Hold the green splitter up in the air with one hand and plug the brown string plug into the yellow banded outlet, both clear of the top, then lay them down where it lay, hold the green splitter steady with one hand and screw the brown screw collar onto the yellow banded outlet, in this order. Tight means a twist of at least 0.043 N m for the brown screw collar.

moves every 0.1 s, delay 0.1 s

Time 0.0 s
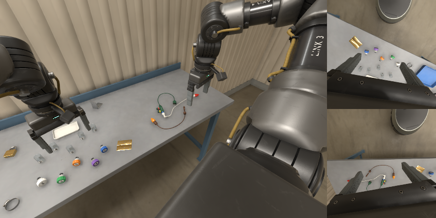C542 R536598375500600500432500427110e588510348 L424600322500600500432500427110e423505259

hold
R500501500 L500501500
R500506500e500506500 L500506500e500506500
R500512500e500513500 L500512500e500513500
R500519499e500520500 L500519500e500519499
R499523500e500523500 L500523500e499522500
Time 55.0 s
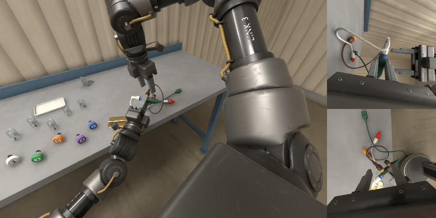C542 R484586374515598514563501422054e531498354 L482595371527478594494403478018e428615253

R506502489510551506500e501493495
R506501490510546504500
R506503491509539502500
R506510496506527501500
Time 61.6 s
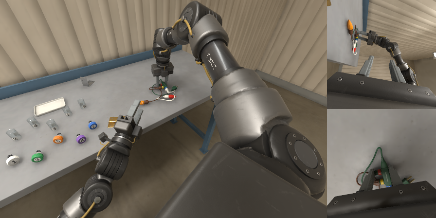C542 R496620436496599514595500531039e524528368 L477590354526478594494403478045e417620243

hold
hold
R500501500500500500513
hold
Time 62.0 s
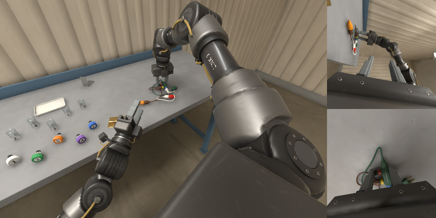C542 R496620436496599513595500531039e524528369 L477590354526478594494403478045e417620243

hold
hold
hold
hold
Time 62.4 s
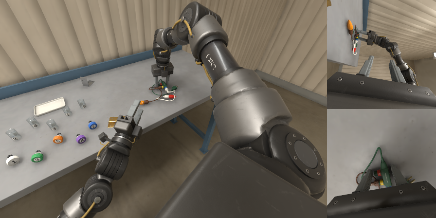C542 R496621436496599513595500531052e524528368 L477590354526478594494403478045e417620243

R500495499
R500487498e505495499
R501477496e507486496
R502467492
R504461486
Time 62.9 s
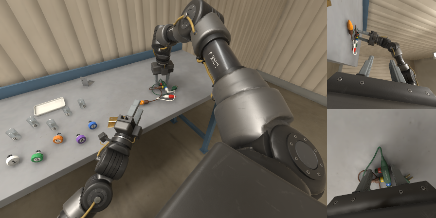C542 R496616435495599513595500531052e526526368 L477590354526478594494403478045e417620243

R506457476
R508459470
R508463470e526466484
R507470475e524478489
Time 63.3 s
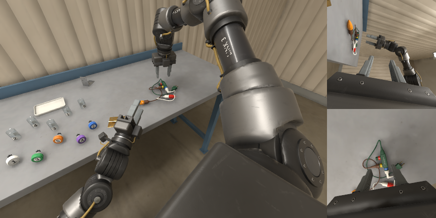C542 R499600427495599514595500531052e533511363 L477590354526478594494403478045e417620243

R505478482e519487492
R503486488e512493495
hold
hold
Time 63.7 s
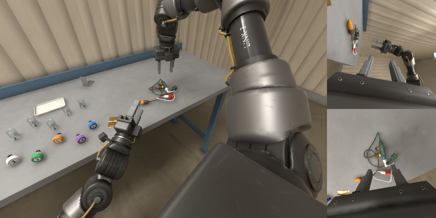C542 R501591420495599514595500531052e541504359 L477590354526478594494403478045e417620243

R500500500
hold
hold
hold
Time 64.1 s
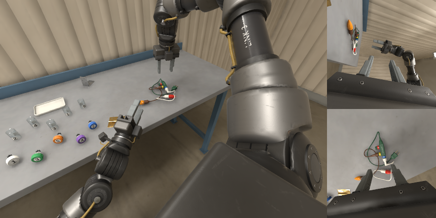C542 R501590419496599514595500531052e541504359 L477590354526478594494403478045e417620243

hold
hold
hold
hold
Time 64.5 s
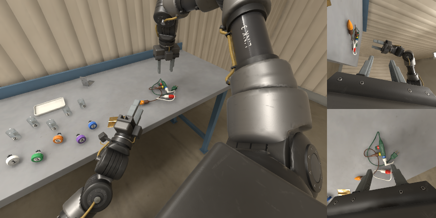C542 R501590419496599513595500531052e541504359 L477590354526478594494403478045e417620243

hold
hold
hold
hold
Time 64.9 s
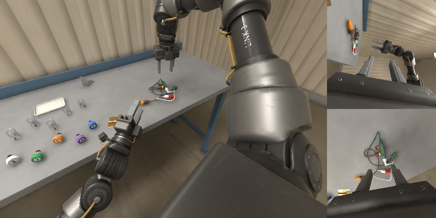C542 R501590419496599513595500531052e541504359 L477590354526478594494403478045e417620243

done
